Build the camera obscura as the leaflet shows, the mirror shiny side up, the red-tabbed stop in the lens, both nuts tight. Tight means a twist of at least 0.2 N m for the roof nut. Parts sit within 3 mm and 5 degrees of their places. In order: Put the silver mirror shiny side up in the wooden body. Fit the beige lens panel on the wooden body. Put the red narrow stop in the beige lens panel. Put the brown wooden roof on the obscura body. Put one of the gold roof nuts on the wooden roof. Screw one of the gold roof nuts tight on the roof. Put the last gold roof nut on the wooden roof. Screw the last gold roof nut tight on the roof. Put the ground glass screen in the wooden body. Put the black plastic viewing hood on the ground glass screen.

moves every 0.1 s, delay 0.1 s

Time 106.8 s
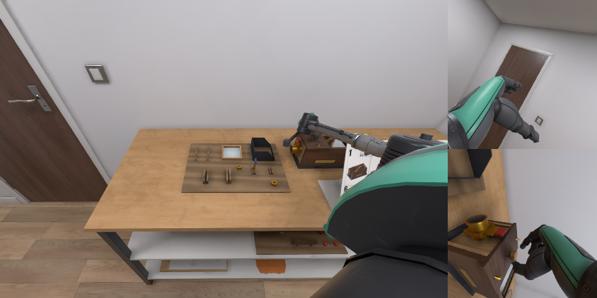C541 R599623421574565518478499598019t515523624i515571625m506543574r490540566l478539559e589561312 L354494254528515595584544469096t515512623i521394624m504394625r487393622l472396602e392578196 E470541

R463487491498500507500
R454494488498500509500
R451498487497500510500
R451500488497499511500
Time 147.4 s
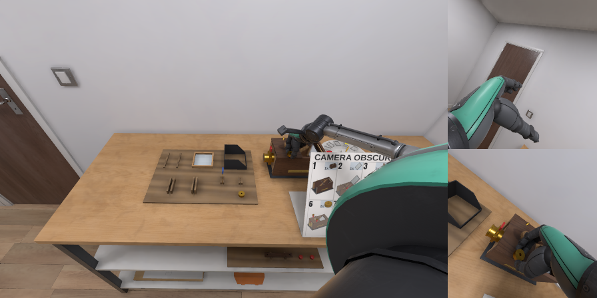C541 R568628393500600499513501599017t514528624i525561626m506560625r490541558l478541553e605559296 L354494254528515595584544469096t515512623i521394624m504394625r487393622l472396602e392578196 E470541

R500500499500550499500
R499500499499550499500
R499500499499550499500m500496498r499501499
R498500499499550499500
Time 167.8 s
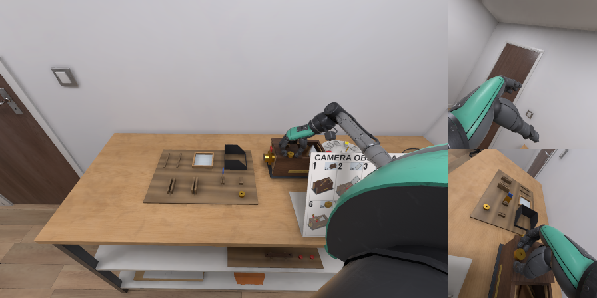C541 R568628393500600500403500525029t514524624i524569625m505568625r490540560l478541552e588571307 L354494254528515595584544469096t515512623i521394624m504394625r487393622l472396602e392578196 E470541

R500499499500496500500r500501503l500499502
Rr500500502l500500502
Rt500501500r500500503l501499504
R500500501500501500500t500505500i500496500m500495500
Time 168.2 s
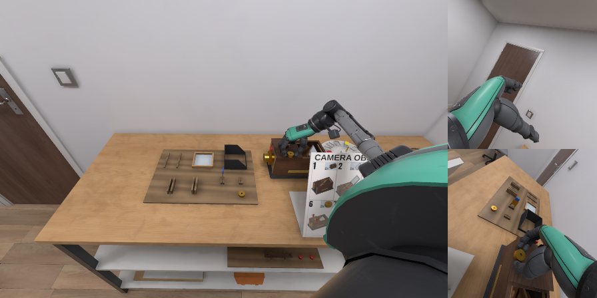C541 R568628393500600500401500517029t515525625i524569625m506569625r490540564l478540557e584569311 L354494254528515595584544469096t515512623i521394624m504394625r487393622l472396602e392578196 E470541

R500500501500502500500t500505500
R500500500500503500500t500505500i500496500m500495500
R500499500500503500500t500500499i500495500m500495500
R499500500500502500500m500495500
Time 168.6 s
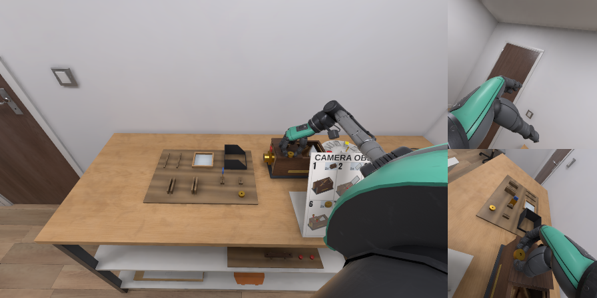C541 R568628393500600500402500520021t515528625i524565625m506564625r490541566l479539560e585569310 L354494254528515595584544469096t515512623i521394624m504394625r487393622l472396602e393578196 E470541

R499500500500502500500t500499500i501500500m500495500
R500500500500505500500t500502500i500499500m500500499
R501500500500510500500t501509498i499497499m500499499r500500498l500500499
R502500500500522499500t501513497i499495498m500497498r500500497l500500497
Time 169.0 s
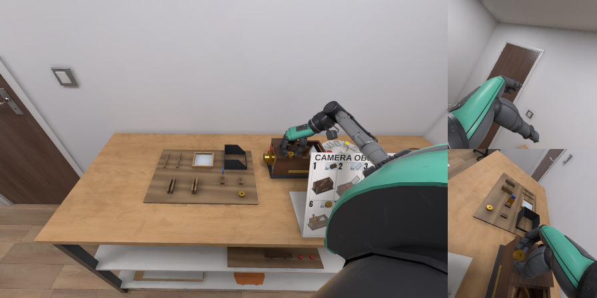C541 R568628393500600500404500527020t515527625i524563626m506561625r490541566l479539560e586570309 L354495254528515595584544469096t515512623i521394624m504394625r487393622l472396602e393578196 E470541

R502500500500538499500t501507498i499497499m500498499
R501499500501546499500t502507498i499496499m500497499r500500497l501500497
R500499500501547500500t502508498i499495499r500500497l501501497e518509467
R500500500501547500500t502510497i499493498m500495498e504517473
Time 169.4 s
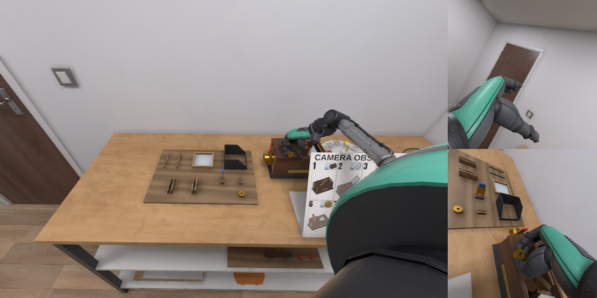C541 R568628393501600500433501574018t515529624i524563625m506562625r491540563l479539556e596573297 L354494254528515595584544469096t515512623i521394624m504394625r487393622l472396602e392578196 E470541

R500500500501548500500t502512497r500500497l500500498
R500500500500548499500t502513497i499493498m499494498l500500498
R500500500500549499500r499500497l500500498e480523497
R500500500500550499500l500501498
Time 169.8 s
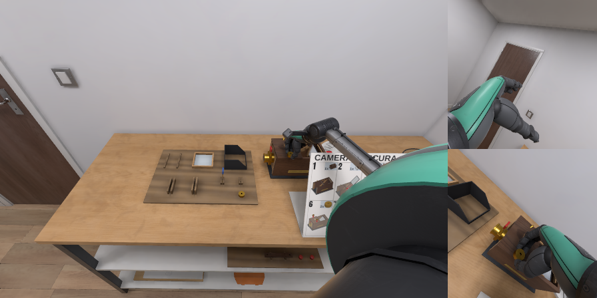C541 R568629393500600500497500600017t514529624i524562625m506561625r491540560l479540553e596580288 L354495254528515595584544469096t515512623i521394624m504394625r487393622l472396602e393578196 E470541

R500500501500550499500m500495498r500501498
R500501501500550499500
R500501500499551499500t503514496m500496498r500501499l500501499
R499501500499551498500
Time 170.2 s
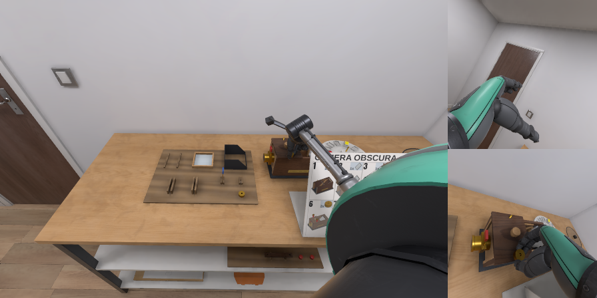C541 R568628393499600501573500568017t514529624i524562625m506560625r490541557l479541552e578590294 L354494254528515595584544469096t515512623i521394624m504394625r487393622l472396602e393578196 E470541

R499501501499550498500
R499500501499550499500r500501499
R499500500499550499500
R498500500498540499500
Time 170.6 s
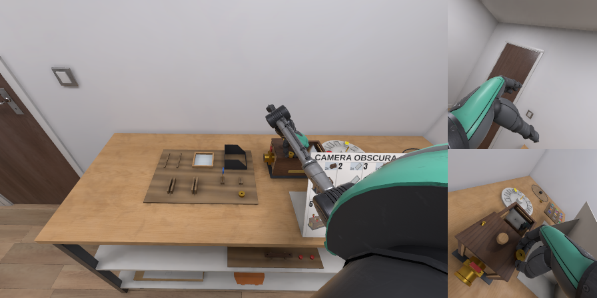C541 R568628394499600502600501510017t511529624i524561625m506561625r490542557l478541551e564589305 L354495254528515595584544469096t515512623i521394624m504394625r487393622l472396602e393578196 E470541

R498500500498521499500t508514496m500495498r499501499
hold
Rt511514496m500493497
hold
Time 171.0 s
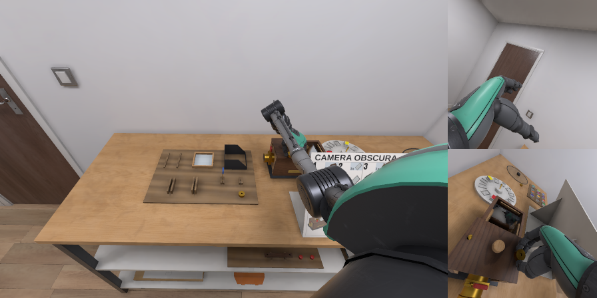C541 R568628393500600501598500482017t510529623i524561625m506562625r490543556l478541551e555583312 L354494254528515595584544469096t515512623i521394624m504394625r487393622l472396602e393578196 E470541

R499500500499498500500t506508499i499497499m500496499
R500500501500492500500t499501500i500499500m500499500
R501500501500481501500t498499500i499500500m500501500e517510486
R501500500500465501500t499498500i500501500m500502500
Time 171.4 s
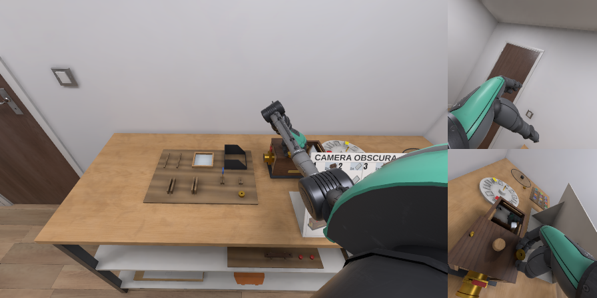C541 R568628393500600501600500492018t510529624i524562625m506562625r490543556l478541551e556584311 L354495254528515595584544469096t515512623i521394624m504394625r487393622l472396602e393578196 E470541

R501500500500454501500t500498500i500502500m500503500
R501500500499450501500t500498500i500503500m500503500
R500500500500459500500t500497500i500503500m500503500e537502475
R500500500500479500500i500503500
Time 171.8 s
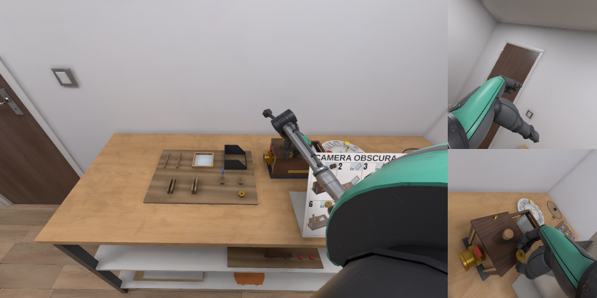C541 R568629393501600500580499560025t510525624i524565625m506566625r490543556l478541551e574590297 L354495254528515595584544469096t515512623i521394624m504394625r487393622l472396602e392578196 E470541

R500500500500494501500t501499500i500503500m500503500r500499502l500499502
Rt503500500r500499504l500499503
Rt504500500
R500499500t504505500i500496500m500495500r500498508l501498507
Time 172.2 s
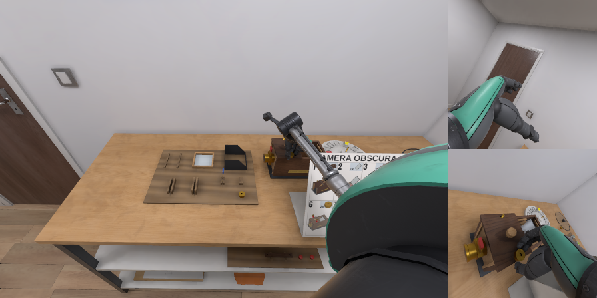C541 R568629393500600500577500564028t512524624i524568625m506568625r490542559l478540553e576590296 L354495254528515595584544469096t515512623i521394624m504394625r487393622l472396602e393578196 E470541

R500499500m500495500
R499498500i500495500m500495500
Rt501499500i500495500m500495500r500500502
Ri500495500m500495500
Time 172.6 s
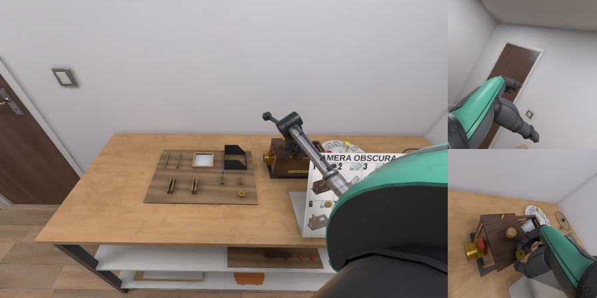C541 R568628393500600500577500564021t514527624i524563625m506564625r490540566l479539559e576590296 L354495254528515595584544469096t515512623i521394624m504394625r487393622l472396602e393578196 E470541

R500499500500501500500t501504499i499498499m500498499
R499499500500505500500t501515497i499494498m499494497r500501498l500501498
R499500499500512500500t502525492i498490495m499490494r500500497l501500497
R499499499500516499500t503528490i498487495m499487494l501500497
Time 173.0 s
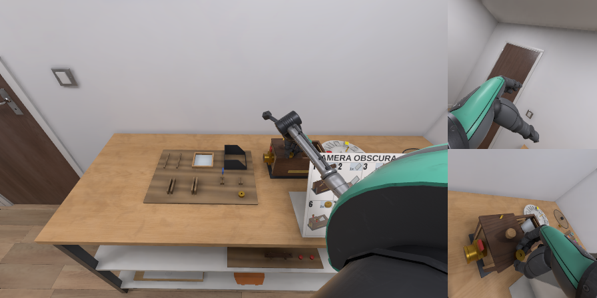C541 R568628393500600500581500559018t515528624i524561625m506562625r490540565l478539559e575590296 L354495254528515595584544469096t515512623i521394624m504394625r487393622l472396602e392578196 E470541

R500499499500518499500t503519494i498491497m500489495r500500497l501501497
R500499499500518500500r500500497l501501497
R500499499500518500500t505520493i498490496m500487494
R500499499500518500500t507523492i498489496m499486494r500500497l500500498
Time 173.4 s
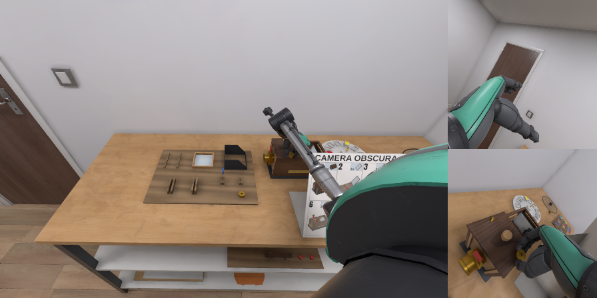C541 R568628393500600500593500536017t512530624i524560625m507563625r490540561l479540555e569590300 L354495254528515595584544469096t515512623i521394624m504394625r487393622l472396602e393578196 E470541

R500499498500519500500t508525491i498489496m499485493l500500498
R499499498499519499500t509525491r500501497l500500498
R499499498499518499500t510524491i497489496l500501498
R499499498500518500500
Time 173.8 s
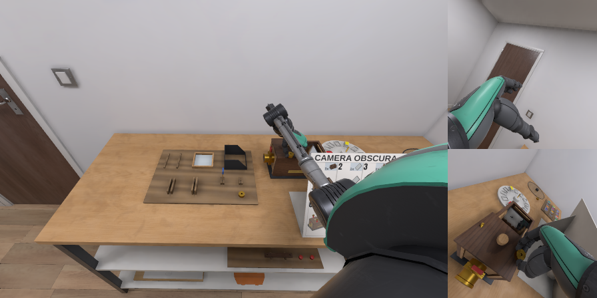C541 R568628393500600500600500506015t510531623i525560625m507563625r490541558l479540552e560587307 L354495254528515595584544469096t515512623i521394624m504394625r487393622l472396602e393578196 E470541

R499499498500519500500t511523492m498484493r500501499
R499499498500516500500
Rt513523491r500501499l500501499
hold
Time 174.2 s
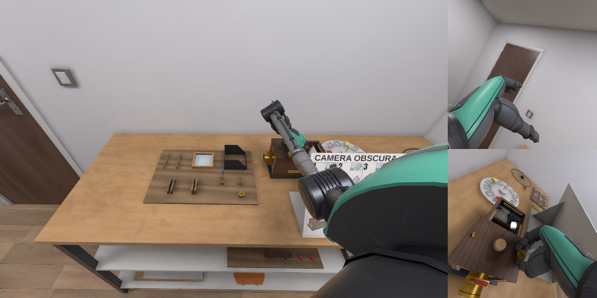C541 R568628394500600501599500487015t510532623i525560625m506563625r490541557l478541551e556584311 L354495254528515595584544469096t515512623i521394624m504394625r487393622l472396602e393578196 E470541

hold
R500499499500500500500t513523491i496488495r499501499
hold
hold
hold
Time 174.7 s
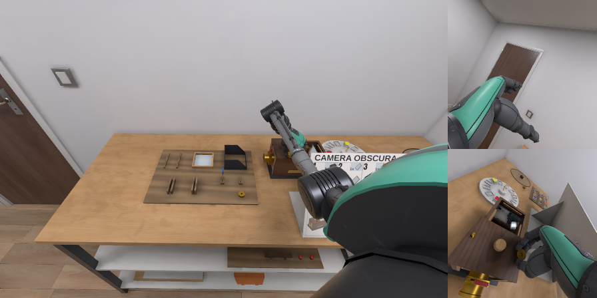C541 R568628394500600501599500487015t511531623i524560625m506563625r489543556l478542551e555584312 L354495254528515595584544469096t515512623i521394624m504394625r487393622l472396602e393578196 E470541

Rt509516495i498492497m500489495
Rt502504499i500498499m500497499
Rt500499500i500501500m500501500
Rt500499500i500502500m500501500
Rt501498500i499502500m500502500
Rt501498500i499502500m500502500
Rt502496500i499505500m500504499r500499502l500499501
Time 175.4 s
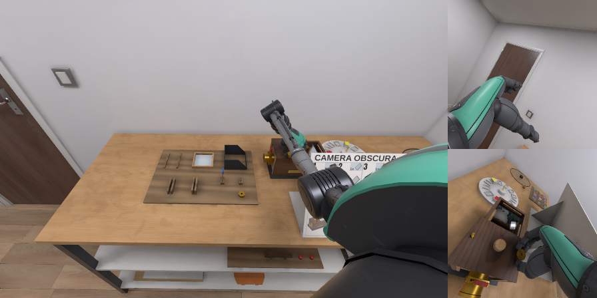C541 R568628394500600501599500486021t511529623i525564625m506566626r489543556l478542551e555584312 L354495254528515595584544469096t515512623i521394624m504394625r487393622l472396602e393578196 E470541

Rt503496501i499505500m500503500r501497503l501497503
Ri499505500r500498506l500499504
Rt502499501i500502500r500499504l501499503
Rr500500503l501500506
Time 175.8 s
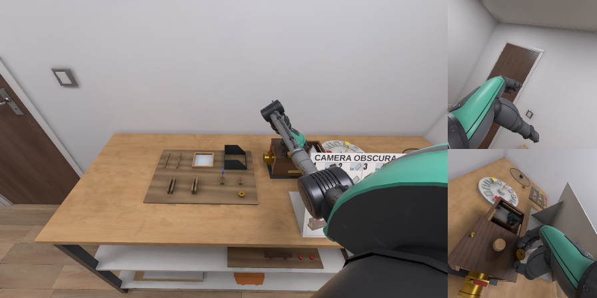C541 R568628394500600501599500486029t514525624i523569625m506569626r490540560l478540554e556584312 L354495254528515595584544469096t515512623i521394624m504394625r487393622l472396602e393578196 E470541

Rt501500500r500500502
Rr500500502
Rr500500502
Rr500500502
R500497500t500497500i500503500m501502499r500500502
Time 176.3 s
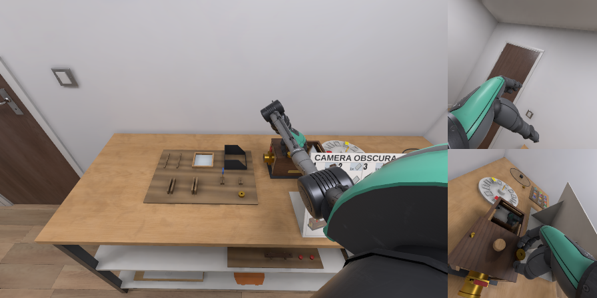C541 R568628394500600501599500486029t515525624i524569625m506569626r490540564l479539559e555584312 L354495254528515595584544469096t515512623i521394624m504394625r487393622l472396602e393578196 E470541

R500489499500501500500r500500502
R498481498499499500500m500502500
R493474497499494500500
R484473495500487500500
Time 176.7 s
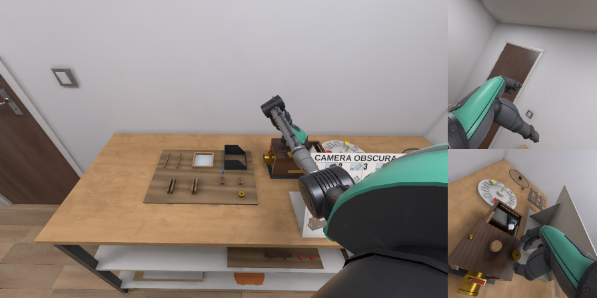C541 R567622393500600500599500488035t514522624i524572625m506571625r490540566l479539559e556583312 L354495254528515595584544469096t515512623i521394624m504394625r487393622l472396602e393578196 E470541

R470483491500475501500
R460495487500466501500
R458503486500465500500
R463507488499469500500
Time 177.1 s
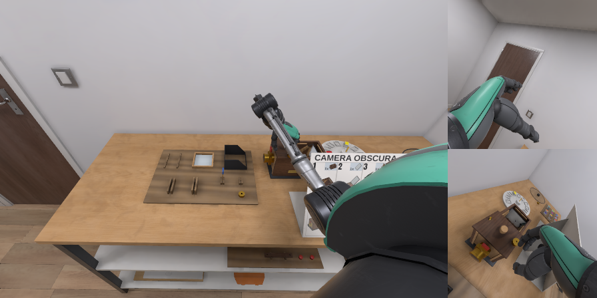C541 R553616389500600501596500528035t514522624i524572625m506572625r490540566l479539559e559589305 L354495254528515595584544469096t515512623i521394624m504394625r487393622l472396602e393578196 E470541

R473507492499478501500e509507487
R484505495500486501500
R493503498
hold
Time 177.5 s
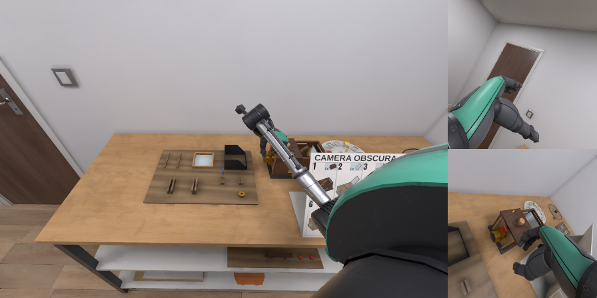C541 R543619385500600500584500555035t514522624i524572625m506572625r490540566l479539559e563593299 L354495254528515595584544469096t515512623i521394624m504394625r487393622l472396602e393578196 E470541

R500500500500500500500
hold
B499499501
B497497505
B492492511
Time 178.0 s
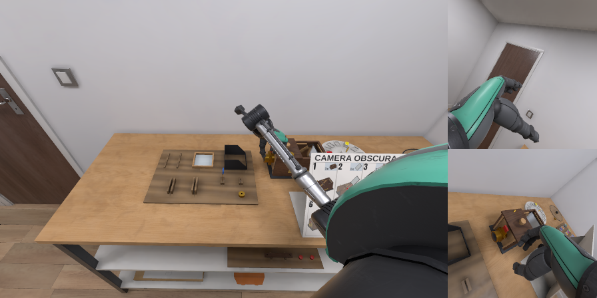C541 R543619385500600500584499555035t514522624i524572625m506572625r490540566l479539559e563593299 L354495254528515595584544469096t515512623i521394624m504394625r487393622l472396602e393578196 E470541

B486486518
B482481525
B478477532
B474473538
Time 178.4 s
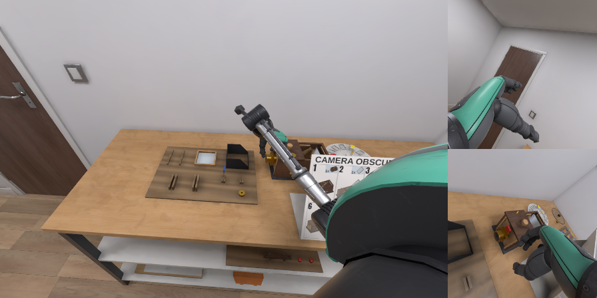C541 R543619385501600500584499555035t514522624i524572625m506572625r490540566l479539559e563593299 L354495254528515595584544469096t515512623i521394624m504394625r487393622l472396602e391578198 E470541

B471469542
B468466545
B466464548
B466463550
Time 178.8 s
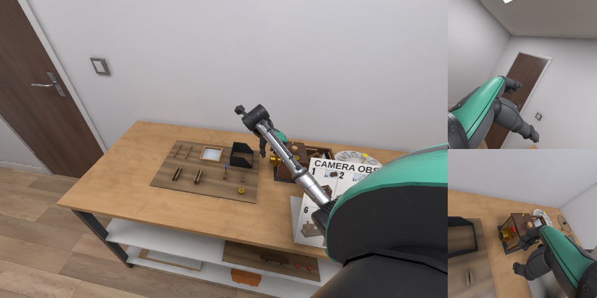C541 R543619385501600500584499555035t514522624i524572625m506572625r490540566l479539559e562593299 L354495254528515595584544469096t515512623i521394624m504394625r487393622l472396602e390578199 E470541

B465462551
B465463550
B467464548
B469466545
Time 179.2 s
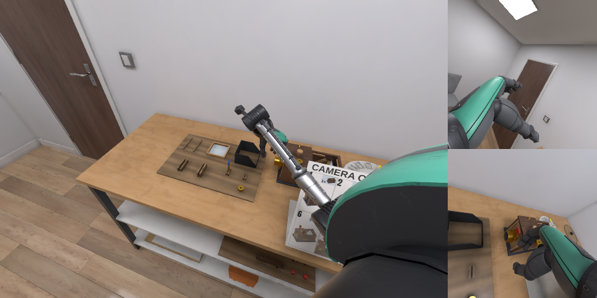C541 R542619385500600500584500555035t514522624i524572625m506572625r490540566l479539559e561593299 L354495254528515595584544469096t515512623i521394624m504394625r487393622l472396602e389578199 E470541

B471469542
B474474537
B478478531
B483482525
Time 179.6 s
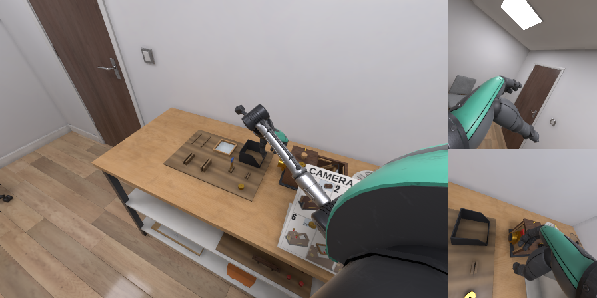C541 R542619385500600500584500555035t514522624i524572625m506572625r490540566l479539559e561593299 L354494254528515595584544469096t515512623i521394624m504394625r487393622l472396602e390578198 E470541

B488487518
B492492510
hold
hold
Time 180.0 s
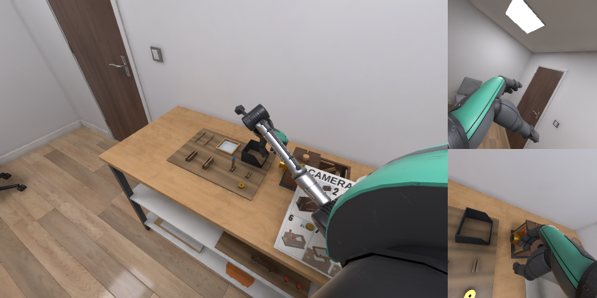C541 R542619385500600500584500555035t514522624i524572625m506572625r490540566l479539559e562593299 L354495254528515595584544469096t515512623i521394624m504394625r487393622l472396602e392578196 E470541

hold
hold
hold
hold
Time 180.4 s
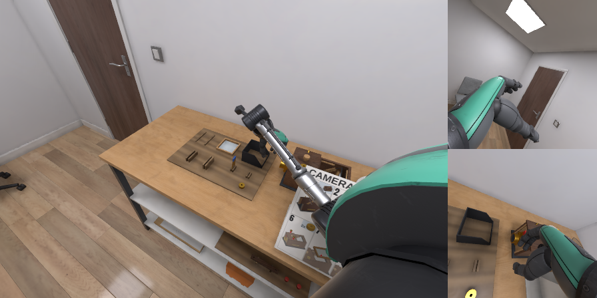C541 R543619385500600500584500555035t514522624i524572625m506572625r490540566l479539559e563593299 L354495254528515595584544469096t515512623i521394624m504394625r487393622l472396602e393578196 E470541

hold
hold
hold
R496503499500497500500
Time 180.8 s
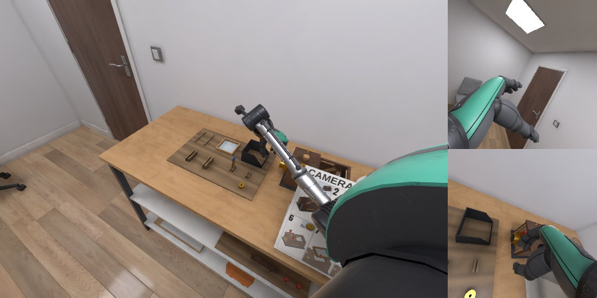C541 R542619385500600500584500555035t514522624i524572625m506572625r490540566l479539559e563593299 L354495254528515595584544469096t515512623i521394624m504394625r487393622l472396602e393578196 E470541

R493506497500494500500
R489511495500490500500
R485514495500486500500
R482517494500484500500
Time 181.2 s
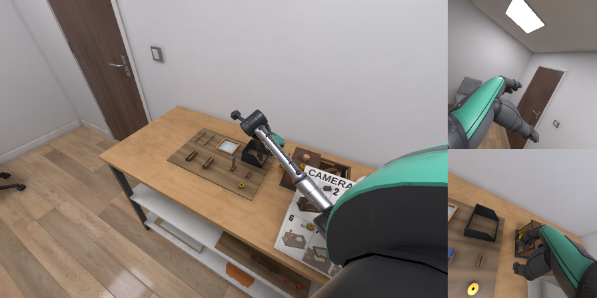C541 R539623384501600500577499564035t514522624i524572625m506572625r490540566l479539559e564594297 L354495254528515595584544469096t515512623i521394624m504394625r487393622l472396602e393578196 E470541

R480519494500482501500
R479520493500482501500
R480520493500482500500
R480521493500482500500
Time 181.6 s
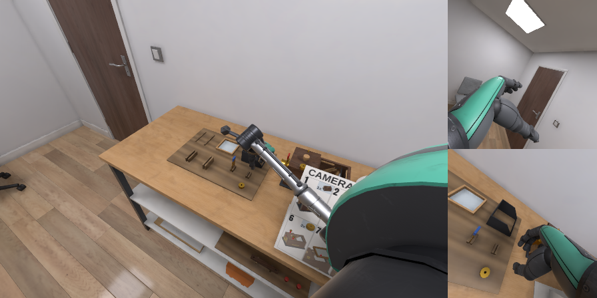C541 R530631381500600500557500582035t514522624i524572625m506572625r490540566l479539559e566596292 L354495254528515595584544469096t515512623i521394624m504394625r487393622l472396602e393578196 E470541

R480522493500482501500
R481522493500483501500
R484521494500486501500
R489518496500490501500
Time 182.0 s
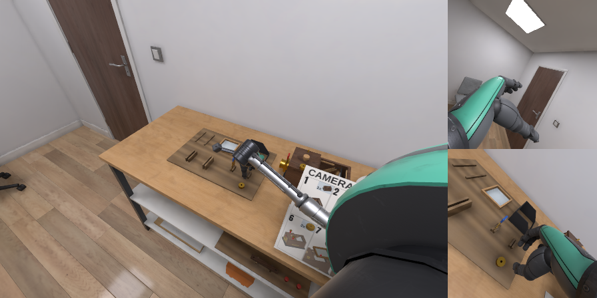C541 R520642378500600500532500595035t514522624i524572625m506572625r490540566l479539559e568597288 L354495254528515595584544469096t515512623i521394624m504394625r487393622l472396602e393578196 E470541

R493514498500493500500
R497508499
hold
R500499500
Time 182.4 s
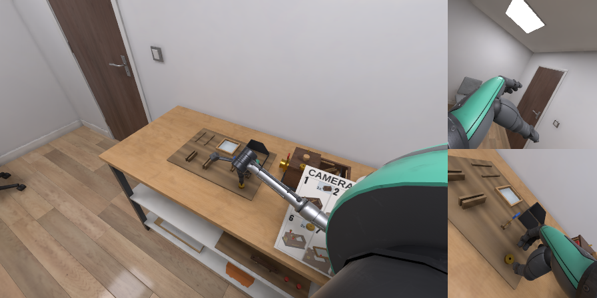C541 R518646377501600500526500597035t514522624i524572625m506572625r490540566l479539559e568598288 L354495254528515595584544469096t515512623i521394624m504394625r487393622l472396602e393578196 E470541

hold
hold
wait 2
R499499500
hold
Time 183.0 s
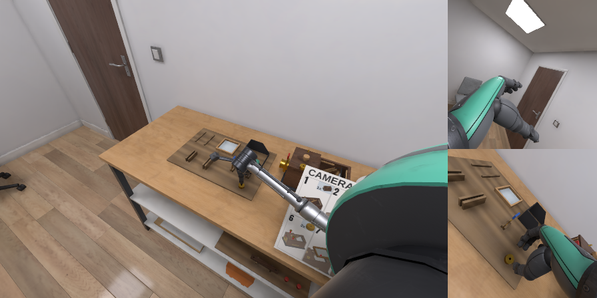C541 R518645377500600500526500597035t514522624i524572625m506572625r490540566l479539559e568598288 L354495254528515595584544469096t515512623i521394624m504394625r487393622l472396602e393578196 E470541

hold
hold
R500509499e502499500
R499517498
R499520498
